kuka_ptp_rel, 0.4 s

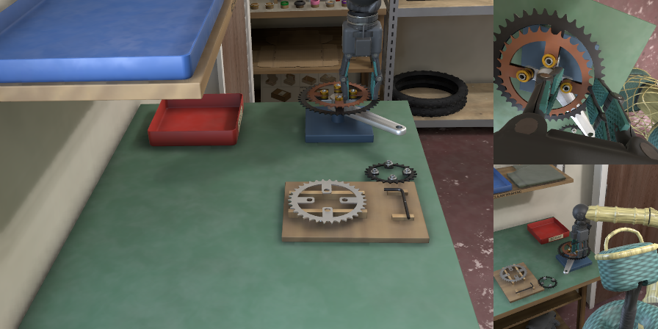R joints 142 66 48 113 -70 -89 -37, 630 -410 97, 0 0 -100, -97 25 0, 50. Torso joints 453. Camera 1052 818 667, -11 -86 -51, -99 16 -6

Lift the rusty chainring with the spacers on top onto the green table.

PTP_REL {A1 0.18, A2 -0.03, A3 0.04, A4 -0.12, A5 0.18, A6 -0.19, A7 -0.08}
GRIP(39.4)
